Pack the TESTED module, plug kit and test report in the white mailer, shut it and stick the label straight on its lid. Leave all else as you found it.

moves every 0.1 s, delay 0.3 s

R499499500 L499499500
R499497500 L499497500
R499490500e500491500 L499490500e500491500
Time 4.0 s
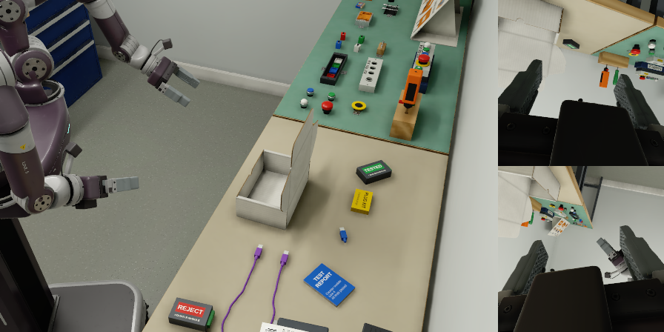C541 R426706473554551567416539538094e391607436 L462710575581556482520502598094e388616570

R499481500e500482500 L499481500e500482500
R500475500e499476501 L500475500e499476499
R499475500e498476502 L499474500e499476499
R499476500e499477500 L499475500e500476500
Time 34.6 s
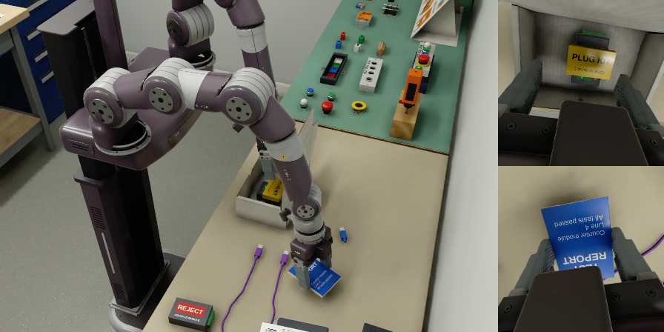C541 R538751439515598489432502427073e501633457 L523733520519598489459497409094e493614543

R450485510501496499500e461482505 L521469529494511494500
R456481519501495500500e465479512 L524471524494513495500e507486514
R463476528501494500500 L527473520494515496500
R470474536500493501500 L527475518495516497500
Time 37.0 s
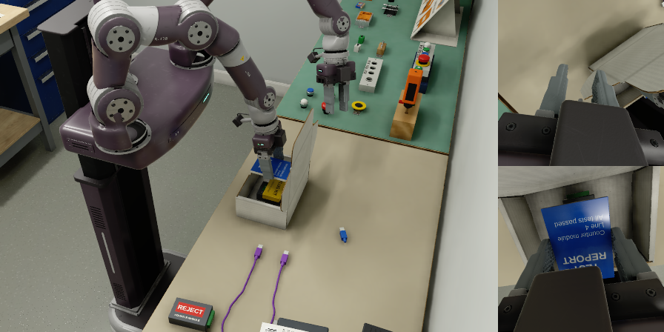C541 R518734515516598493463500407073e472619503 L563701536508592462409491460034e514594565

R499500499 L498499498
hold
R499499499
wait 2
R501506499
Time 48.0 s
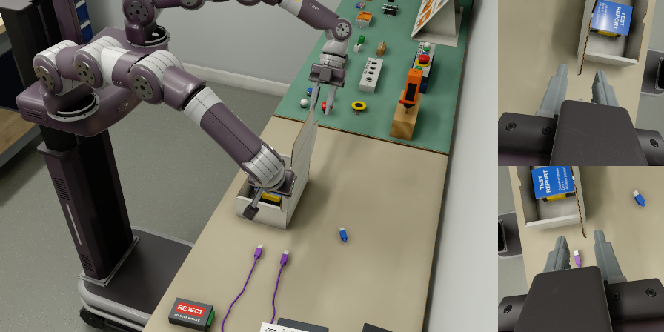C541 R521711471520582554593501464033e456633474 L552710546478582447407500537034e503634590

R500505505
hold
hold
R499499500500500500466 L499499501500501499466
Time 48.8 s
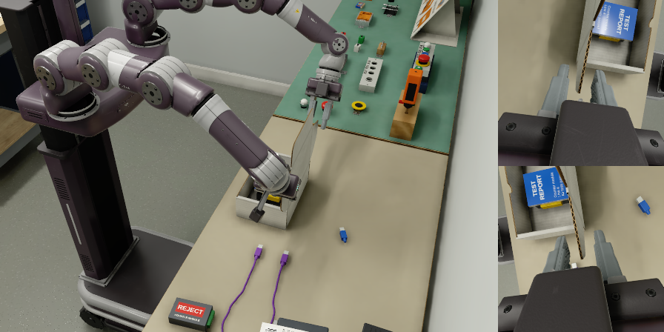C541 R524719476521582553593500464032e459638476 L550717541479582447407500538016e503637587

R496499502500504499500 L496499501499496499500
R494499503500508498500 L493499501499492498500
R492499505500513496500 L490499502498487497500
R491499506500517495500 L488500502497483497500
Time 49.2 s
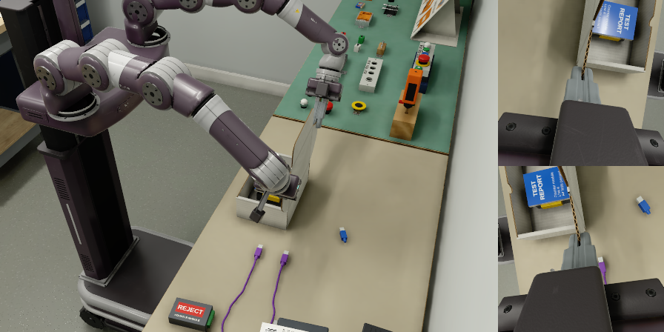C541 R524719476521582554593500464002e459638476 L550717541479582447407500538002e503637587

R490499508500519495500 L486500502497481497500
R490500509501519496500 L486500501497481498500
R491500509501519496500 L486500500497481498500
R491500509501519496500 L487501499497481498500
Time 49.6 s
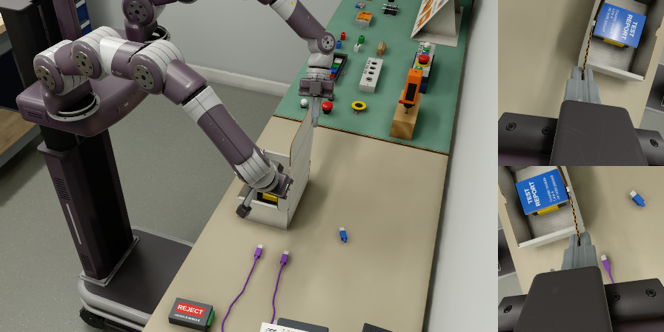C541 R521719477534581547585495448002e455627477 L548718542492581442402506520002e500626588

R491500510502519495500 L486501498497481498500
R492500511502519495500 L486501498497481498500
R494500511502518496500 L487501498497482499500
R495501511502518496500 L488502497497482499500
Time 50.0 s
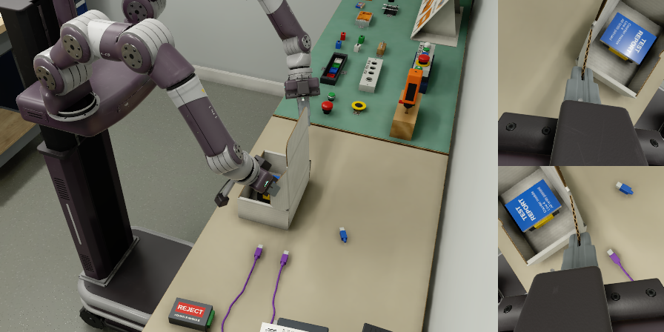C541 R517719479550579535566491426002e450618481 L543718543513578439401510491002e494618589

R496501511502518496500 L489502495496481499500
R496500511503518495500 L489502495496482500500
R497500511503518496500 L489502494496482500500
R498500511503518496500 L490502494496482500500
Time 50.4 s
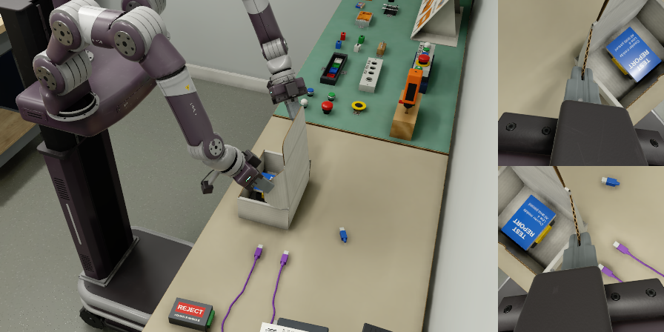C541 R514720482561576522544489411002e447616487 L539718543530575442407512466002e487615587

R499500511503518495500 L490501494496482500500
R500499510503517496500 L491501493496482500500
R501499510504517496500 L492501493496483501500
R501499510504518496500 L493501492496482501500
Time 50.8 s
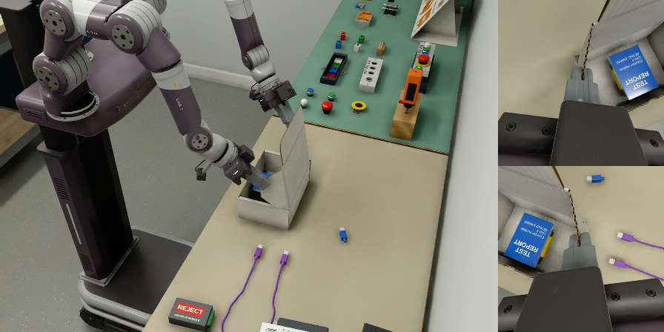C541 R512721486569572502513491401002e443616496 L535720541550571450423510437002e479616582

R502499510504518496500 L494500492496482501500
R503499510504518496500 L494500492495482501500
R502499510503516495500 L494501492495484500500
R500500509502513493500 L494502494495487497500
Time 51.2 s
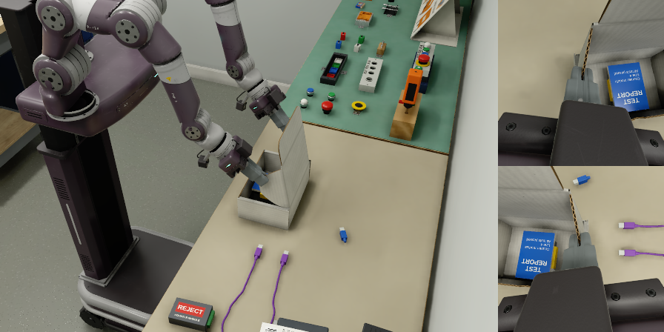C541 R512722490570570485484495401002e443618505 L532720539562569462444506417002e473617576

R497503507500508489500 L492505497494493493500
R494506507497503486500 L490508500494497488500
R492508507495500484500 L489510502494499486500
R491510506494499483500 L489511502494500485500
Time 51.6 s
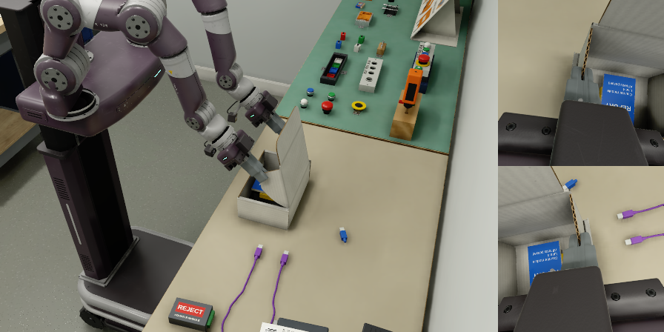C541 R512723493568567470460500408002e445619512 L530721536571566474466500406002e469619568

R492511506494499483500 L490512502494501484500
R492511506494499483500 L491512502494501484500
R493511506494499483500 L492512501494501484500
R493511505494499484500 L492512501494501485500
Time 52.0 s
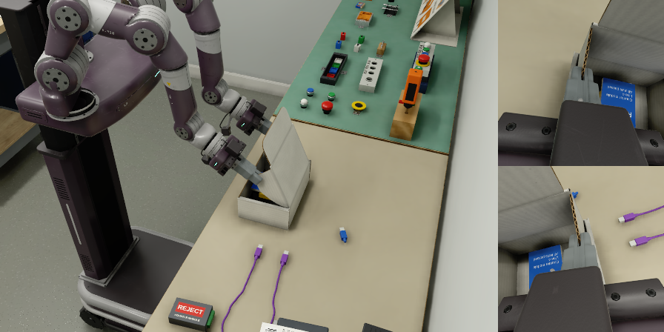C541 R508727495579550464457503410002e447630516 L526725537583549472470498405002e467630564

R495510505495499487500 L493511501495501488500
R496506504497499490500 L494507500496501491500
R498502503498499494500 L496503499498501495500
hold
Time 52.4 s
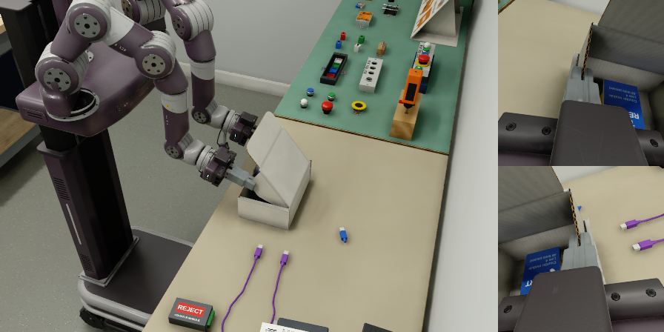C541 R505732496588527460458504409002e448648519 L523731539591526469469496405002e466647561

L498499499500501499500
hold
L499499498
R501498502500499499520
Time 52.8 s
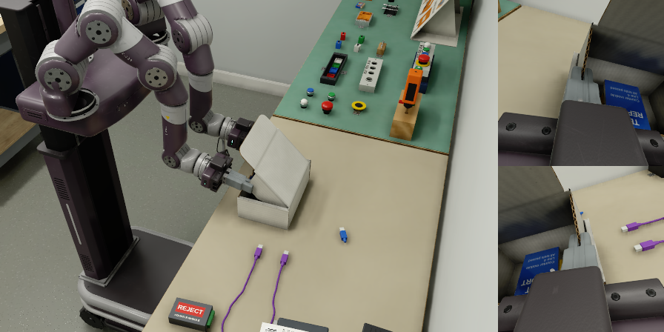C541 R504734496590518460458505409002e448655520 L522733539593518468469495405002e465654561

hold
R500498502
hold
R499498501
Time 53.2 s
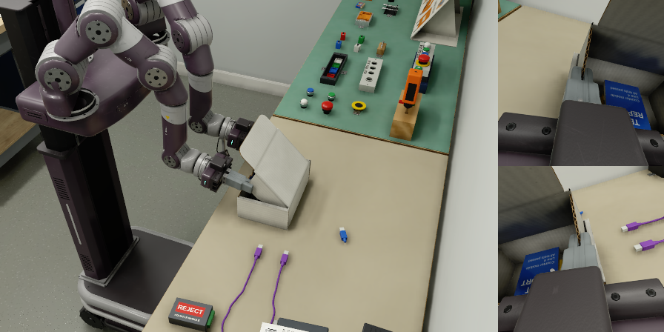C541 R504734496590518460458505409013e448655520 L522733539593517468468496405002e465654561

R494497503
R488495505
R482491503
R479487499499499501500
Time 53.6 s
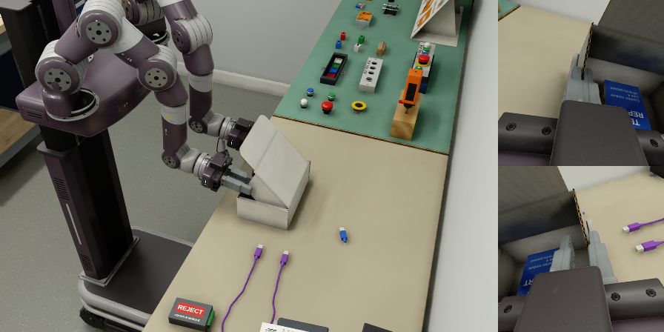C541 R504734497590518460459505409022e447655520 L522733539593518468468496405002e465654561

R485481496497497502500
R492477495495494504500
R499475499492492507500
R503474505490490509536
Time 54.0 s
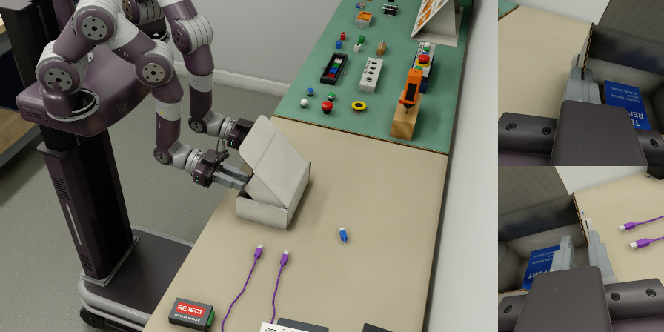C541 R498731498590518461460504409022e445651520 L522733539593517467467496406002e465654561

R505474509489489510500
R505473510489489510500
R504474509489489510500
R504474509489489510500
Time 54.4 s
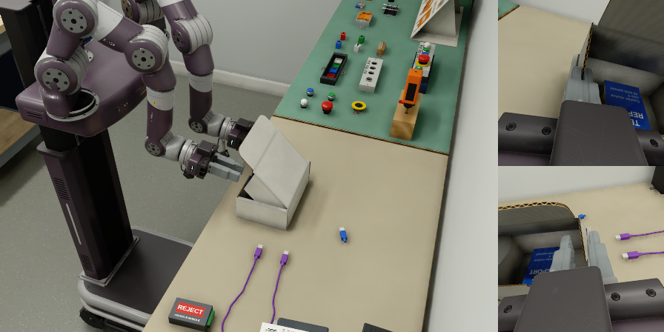C541 R496722497592523468468494405022e443638516 L522733539593518467467496406002e465654561

R504474509489488510500
R505474510489488510500
R505477510489489509500
R507478511488489509500
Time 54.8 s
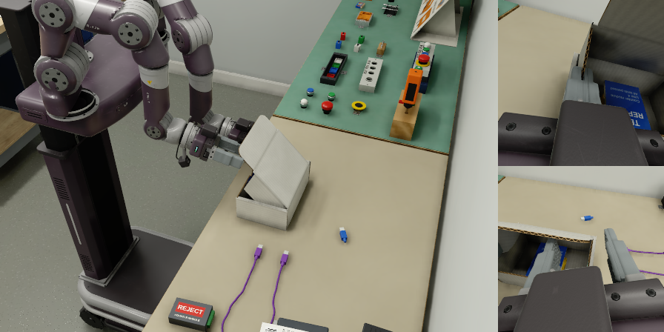C541 R499711501592534480489473404058e439622513 L522733539593517467468496405002e465654561

R508483512488489509500
R509485513488489508500
R509487513488489507500
R509487513487489507500
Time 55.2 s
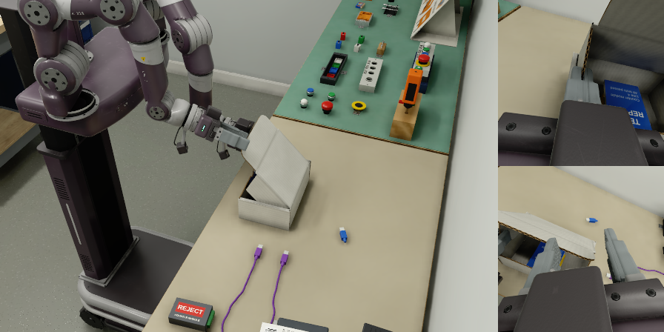C541 R501701505589545489510458410058e433608513 L522733539593517468468496405002e465654560

R510488514487488508500
R510491514488488507500
R510496514488487505500
R511500514488487504500
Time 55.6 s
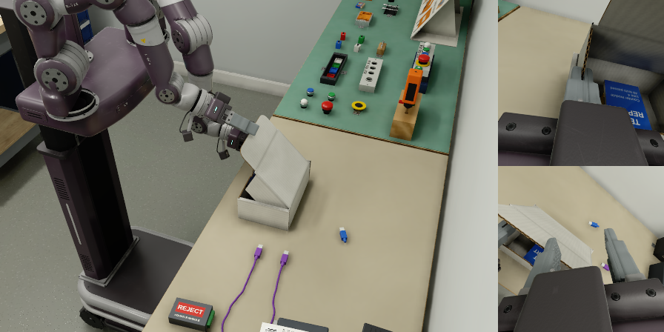C541 R505696511584553495530445422058e429600515 L522733539593517468468496405002e465654561

R512504514489486503500e513503502
R512507515489485502500e515506502
R512508515489485501500e514508502
R511508515490486501500e512508502
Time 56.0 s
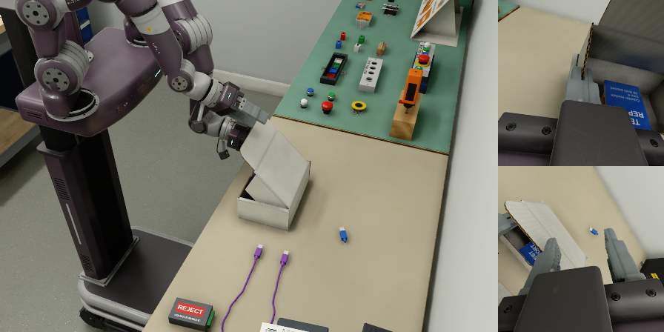C541 R510694516580560500548436440058e430598516 L522733539593517468468496405002e465654561

R507509514491487501500e511508502
R501512513493489501500e509509503
R493517511495493501500e509510504
R487522510
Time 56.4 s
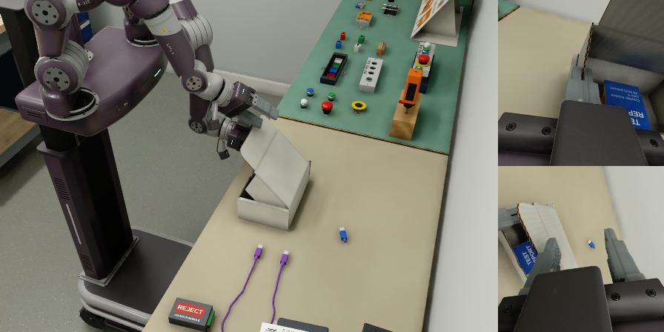C541 R515698522577563508561430463058e435601517 L522733539593517468468496405002e465654561

R487526507 L499499501
R489529505
R494524502
R497516501
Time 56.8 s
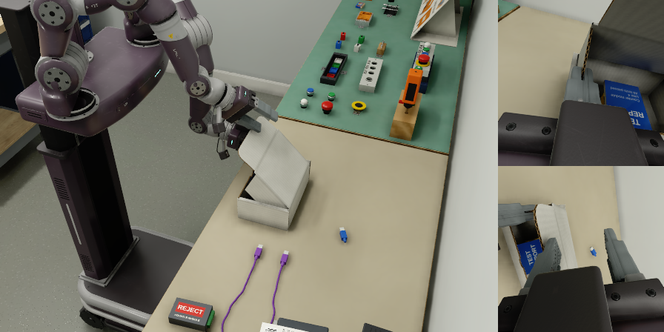C541 R514704527576564511565428475057e439604519 L522733539593517468468496405002e465654561

R496508501
R494501501
hold
hold
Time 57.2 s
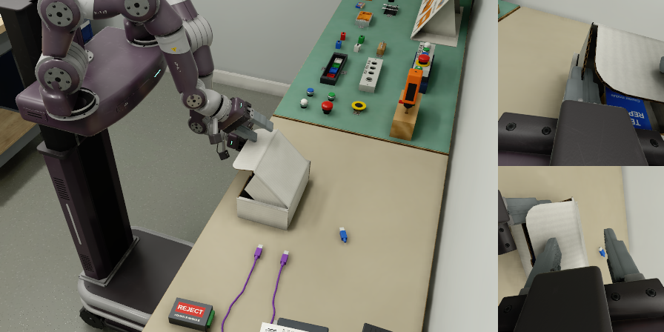C541 R512713528576564511564428475057e443611520 L522733539593517467468496405002e465655561

hold
hold
hold
L499499500500500500520
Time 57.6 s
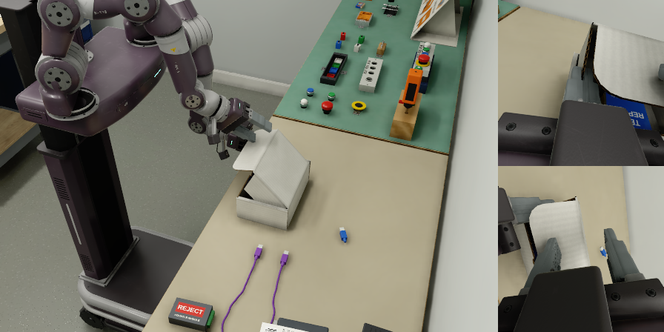C541 R511713528576564511565428475057e443611520 L522733539593517467468496405002e465655561

hold
R498500500500500500500
hold
L496498502
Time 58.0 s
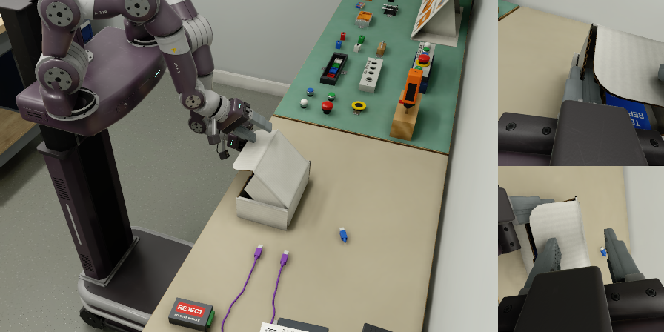C541 R511714528576564511565428475058e443611520 L522733539593517467467496406019e465655561

L490496504
L486493508
L485490514501501500500
L491488518503502501500
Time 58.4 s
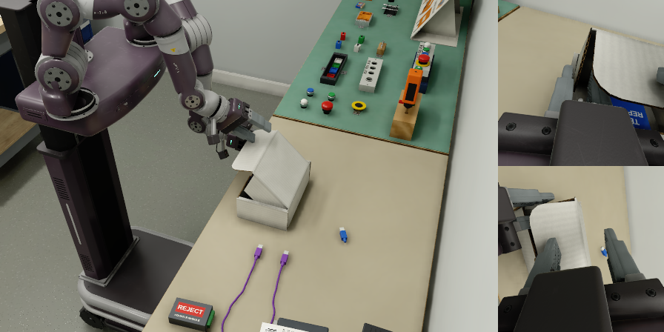C541 R511714528576564511565428475058e443611520 L521732539593517467468496406022e465654561

L499489520506504503500
L505492518509507504500
L506497514512510505500
L506500512514511506540
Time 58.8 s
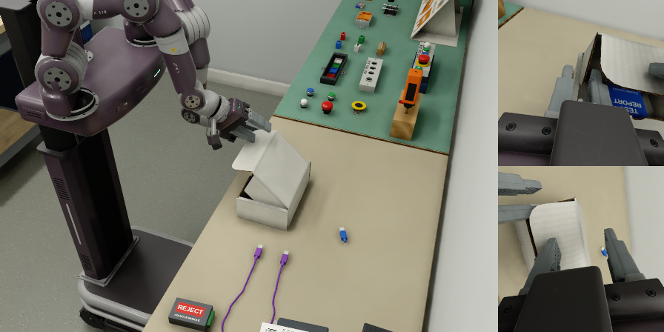C541 R510714528576564511565428475058e443611520 L516728545592520466465498406022e464650562

L506500511514511506540
L506500511514511506540
L506500511515511506528
L505500510515512506500
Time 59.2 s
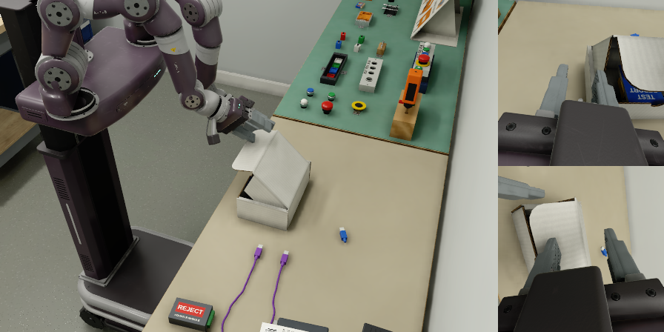C541 R511714528576565511565428475058e443611520 L519728551584533458452511413049e472641573

L505501508513512506500
L506501505511513506500
L507502502510514507500
L506503499509516507500
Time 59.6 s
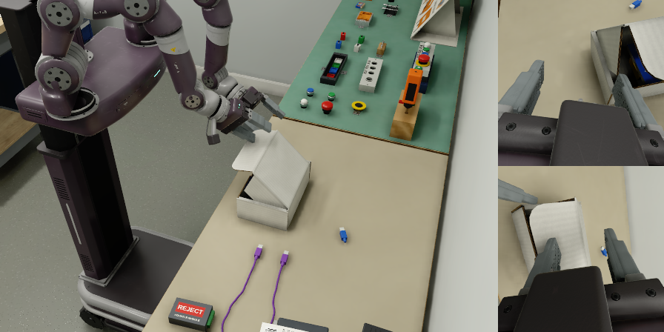C541 R511714528576565511565428475058e443611520 L522728555574549454437524426090e477631582

L506503498509516507500
L506502498509516507500
L506502499508516507500
L505503497508516506500
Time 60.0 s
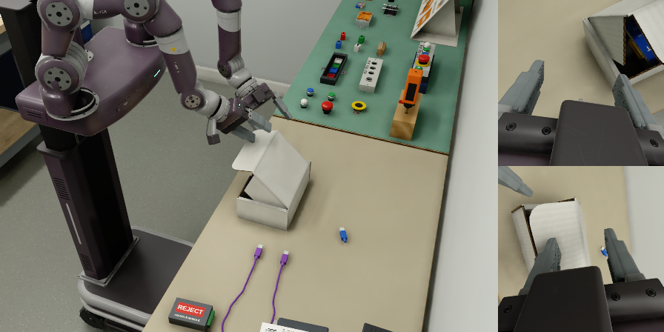C541 R511714528576565511565428475058e443611520 L525730556557563447421527445090e481625589

L505503495508516506500
L504503492507517506500
L504504491506517506500
L503505490506517506500
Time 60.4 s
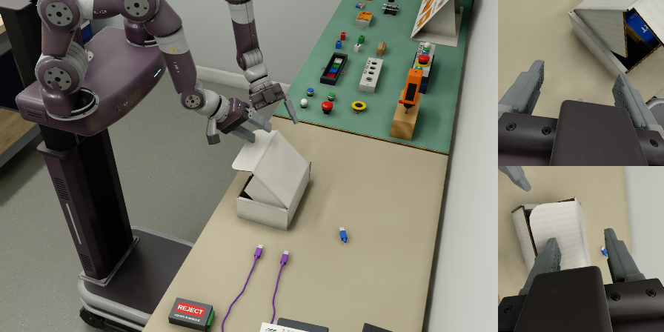C541 R511714528576565511565428475058e443611520 L528731555538574445408524469090e485622592

L503504489507518506500
L503504489507518506500
L503504489506517506500
L503504489506517506500
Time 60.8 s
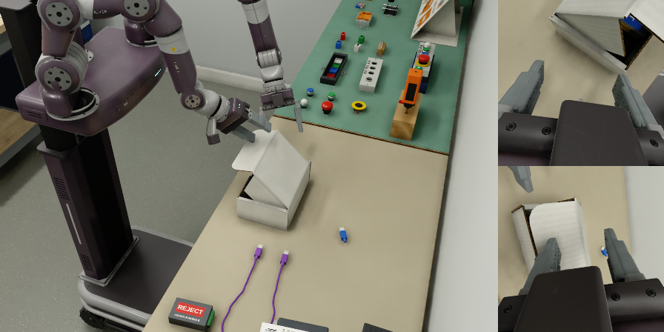C541 R510714528576565511565428475058e443611520 L530733551518582445402517495090e492622590

L503504490506517506500
L502507491506515505500
L500511490505513504500
L499514490503509503500
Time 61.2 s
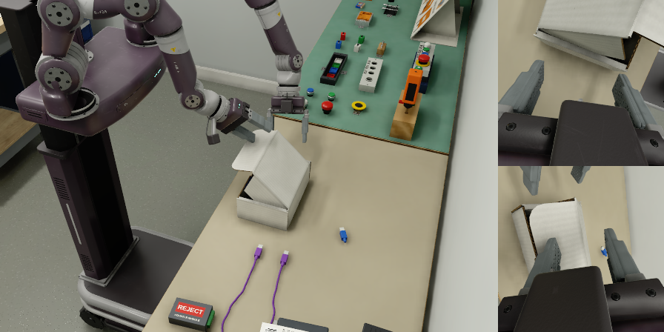C541 R510714528576565511565428475058e443611520 L532735546497587452403508521090e497625585

L498516491
L497514494501501500500
L498509497
L499504499
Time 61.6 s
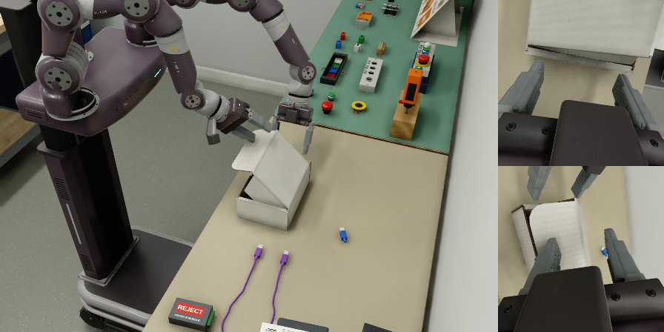C541 R511714528576565511565428475058e442611520 L532740542484590459407500537090e500634581

hold
L498504499500500500500
hold
hold
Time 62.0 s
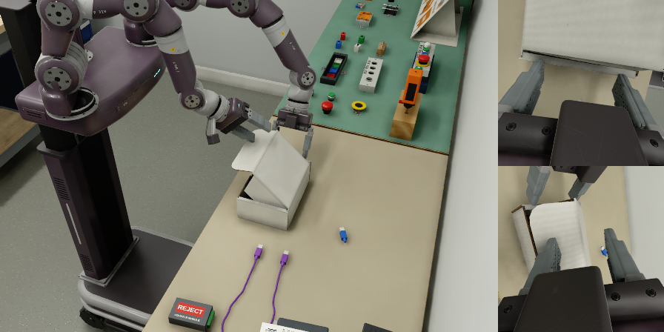C541 R510713528576564511565428475057e443611520 L532743541484590459407500537089e501637579

R501504499 L498505499
R503508497 L498507499
R506513495
R509516493
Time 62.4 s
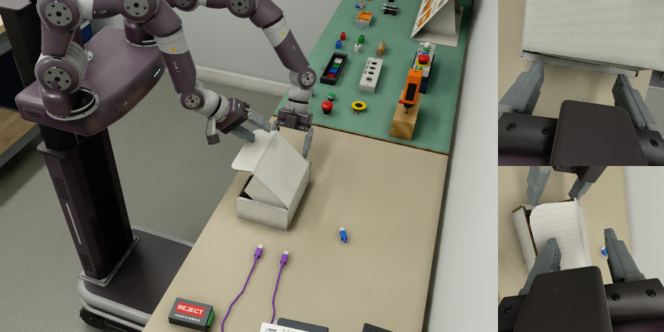C541 R510714528576565511565428475058e443611520 L532743541484589458407500537089e501637579

R511517492
R513516492
R511512493
R509509494
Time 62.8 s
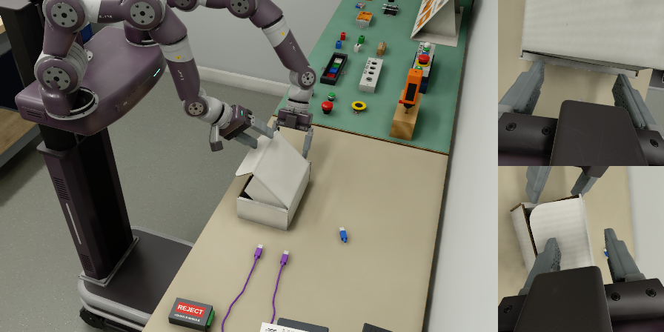C541 R513719527576564512565428475058e446615519 L532743541483589458407500537089e501638579

R504507497
R499507499
R496510501
R496512501
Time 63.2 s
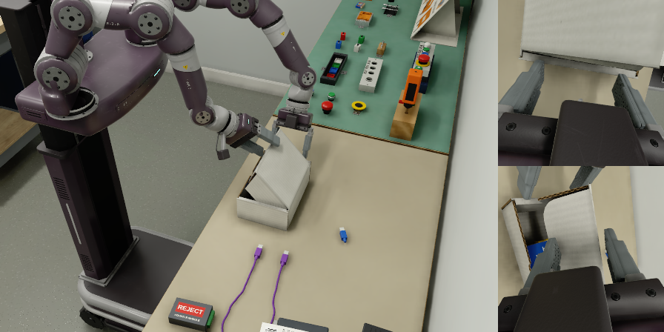C541 R517724525576564511565428475058e450621517 L532743541483589458407500537089e501638580

R495515501
R495517502500500500484
R494520502
R493519502
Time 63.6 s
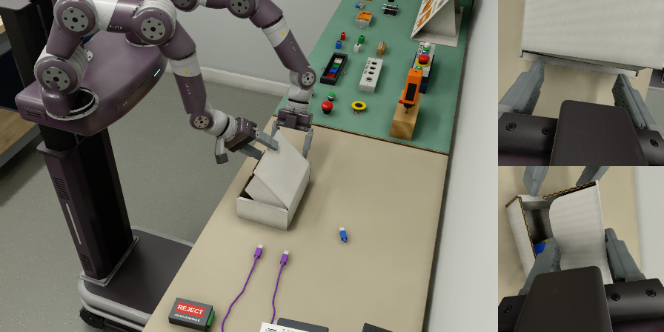C541 R515728526576564511565428475058e451624518 L532743541483589458407500537089e501638580

R489515504
R486511505501500500504
R486513504
R489516503
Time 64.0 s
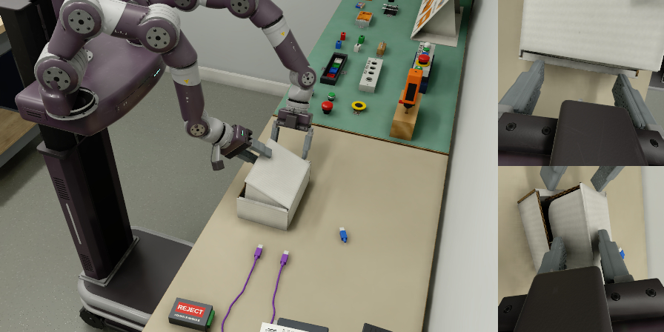C541 R512735527576564511565428475043e452630519 L532743541483589458407500537089e501638580

R492520502500500501500
R495521501
R495525501
R496527501
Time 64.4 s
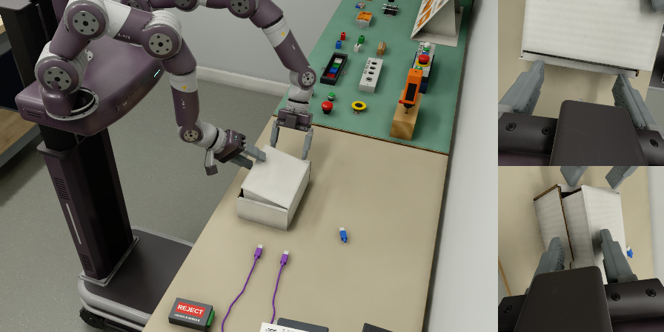C541 R508740528577563511563427475048e453634521 L532743541483589458407500537089e501638580

R496527501
R503501499500500501500 L503502499
hold
R501502500502500504503
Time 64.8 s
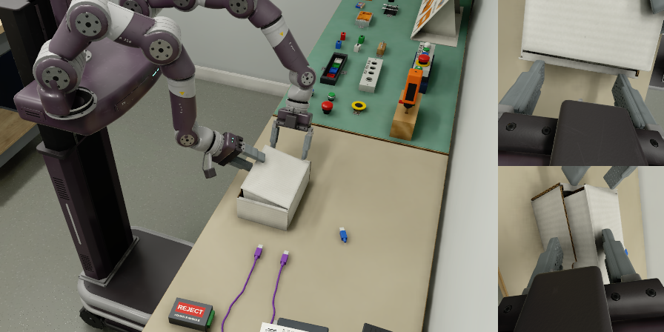C541 R508741529581558509558422476052e453639522 L532743541484590459407501537089e501638579

hold
hold
R499504500
R499506500 L498501500
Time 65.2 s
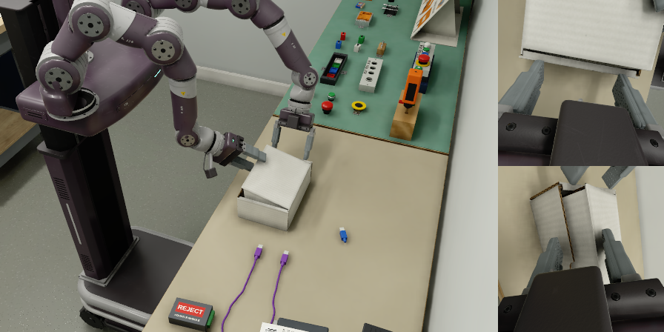C541 R509741528582557509557421477052e453639522 L533743541483589459407500538090e501638580

R499508500
R498510500
R500500500500500500500 L500500500
R499499500501500502500
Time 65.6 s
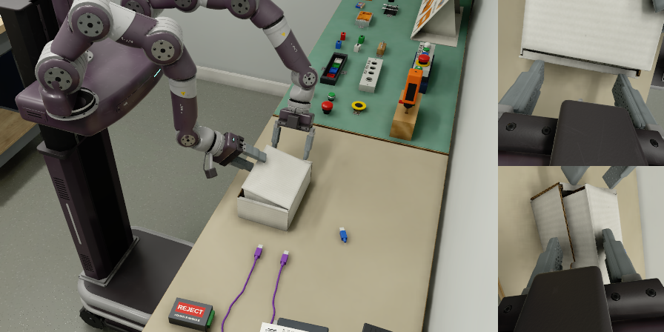C541 R509741528582557509558422476053e453639522 L533743541484590459407500538089e501638579

hold
hold
hold
hold
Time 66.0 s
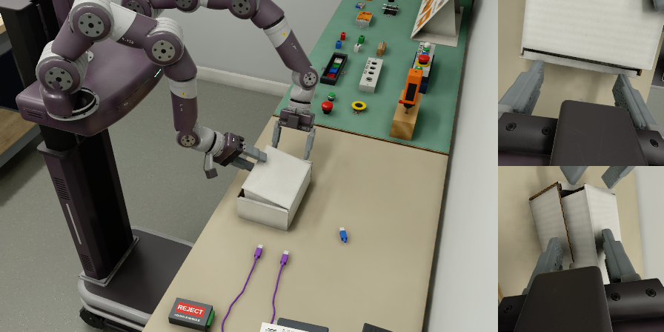C541 R509741528582557509557422476052e453639522 L533743541483590459407500538090e501638579

R499495499501499505500 L498502499
R501488499502499508503 L498504498
R505484497501500508500 L498505498
R509485496501500506500
R510488495
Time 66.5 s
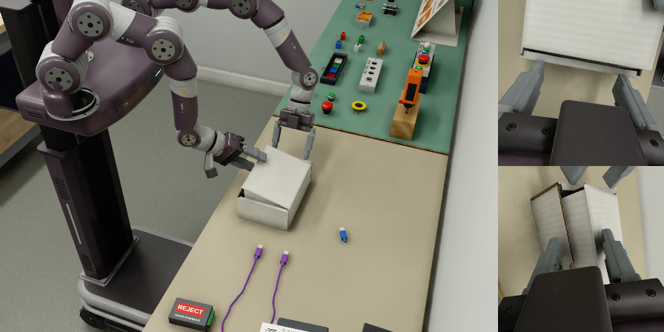C541 R509740528580559510560424476052e453637521 L533743541483590459407500538090e501638579

R509490495
R506487496
R506482497
R507480497
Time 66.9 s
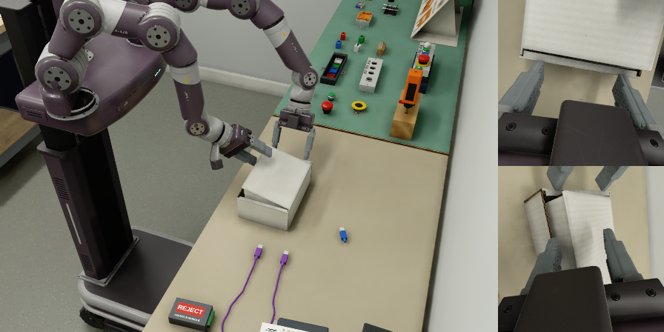C541 R512734527575566511566429475055e452629519 L533743541483589459407500538090e501638579

R509478497
R510477496
R512478495
R511481495
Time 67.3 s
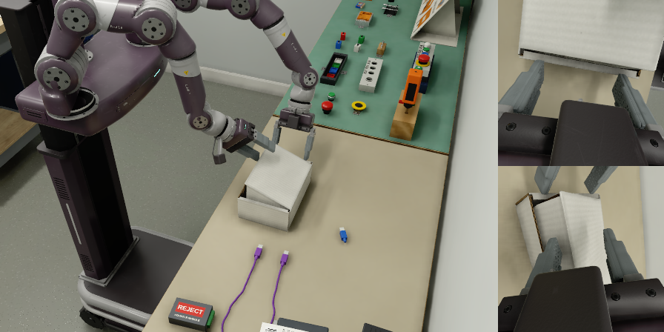C541 R514728526574566511567430475055e450623518 L533743540483589458407500537090e501639579

R510486496
R507492497
hold
hold
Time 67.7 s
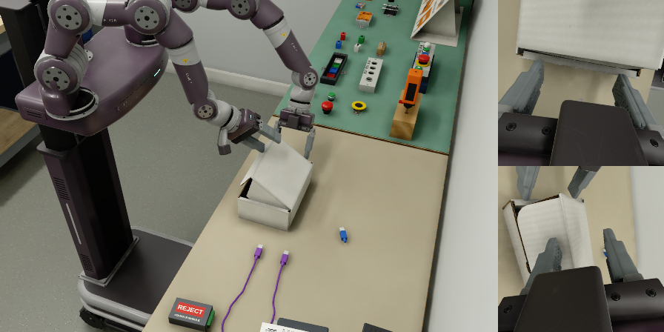C541 R518719525574566511567430475055e448616517 L533743540483589458407500537090e501639579

hold
R497496498
R491492498
R482486497
